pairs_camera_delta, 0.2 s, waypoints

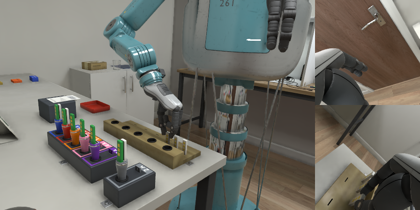R 29 76 662, -4 96 28, 69 23 -68, 2, tips 15 33 124, 16 58 126, 6 44 74. L 207 -112 422, -4 96 28, 39 -24 89, 96, tips 15 12 123, 21 -106 124, 4 -106 125. Base. Camera 313, 4 -96 -28

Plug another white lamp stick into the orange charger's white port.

R: position x=+0 y=+0 z=+0 grip=-2 thumb thumb_x=+1 thumb_y=+10 thumb_z=-3 index index_x=+1 index_y=-9 index_z=-4 middle middle_x=+0 middle_y=+0 middle_z=-3 | L: position x=+0 y=+0 z=+0 | base forward=+0 left=+0 turn_left=+0.0
